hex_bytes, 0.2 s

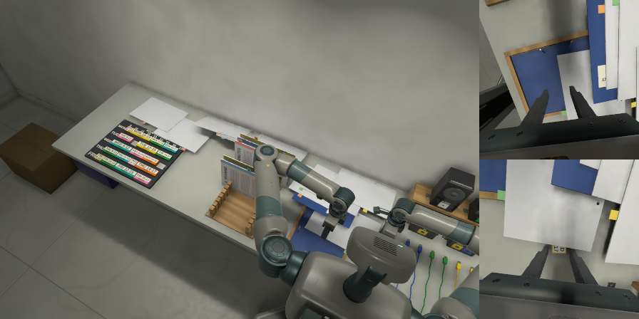R 663 1364 660, -1 100 0, 51 0 86, 54. L 401 1288 657, -1 100 0, 56 0 83, 54. Base. Camera 1387, 1 77 63, 100 -2 0

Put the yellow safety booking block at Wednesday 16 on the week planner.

7FC7FF801800800800C9D800800800800800800943800800800
